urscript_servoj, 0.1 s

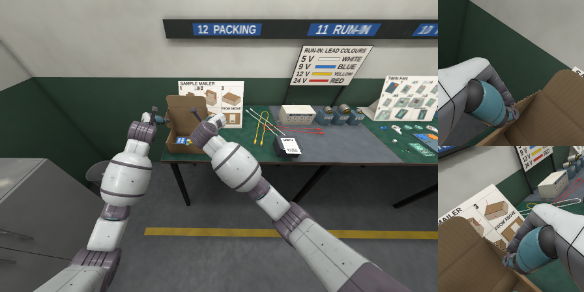R joints 57 8 -45 101 -24 -83 123, 835 50 179, 73 40 -55, 49 -87 2, 0, tips 24 46 154, 26 65 155, 9 55 79. L joints 41 21 -7 108 -2 -63 94, 843 293 177, 73 -41 -55, -50 -87 -1, 0, tips 23 -48 153, 25 -67 156, 9 -56 79. Torso joints 482. Base. Head 0 46. Camera 195 0 647, 69 0 -72, 0 -100 0
servoj([0.9876, 0.1474, -0.7805, 1.7575, -0.4175, -1.4423, 2.1432]) # right
rq_move(255) # right
set_thumb([0.024, 0.046, 0.154]) # right
set_index([0.026, 0.065, 0.155]) # right
set_middle([0.009, 0.055, 0.079]) # right
servoj([0.7103, 0.3596, -0.1214, 1.8902, -0.0291, -1.1052, 1.6324]) # left
rq_move(255) # left
set_thumb([0.023, -0.048, 0.153]) # left
set_index([0.025, -0.067, 0.156]) # left
set_middle([0.009, -0.056, 0.079]) # left
set_torso([0.482])
set_base([0.000, 0.000, 0.0000])
set_head([0.0018, 0.8024])

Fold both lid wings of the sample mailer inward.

servoj([0.9550, 0.1416, -0.8267, 1.7559, -0.5165, -1.4210, 2.2206]) # right
set_thumb([0.023, 0.065, 0.147]) # right
set_index([0.028, 0.048, 0.149]) # right
servoj([0.6517, 0.3260, -0.1239, 1.9162, -0.1171, -1.0406, 1.6790]) # left
set_thumb([0.024, -0.064, 0.148]) # left
set_index([0.028, -0.049, 0.149]) # left
set_base([0.000, 0.000, 0.0002])
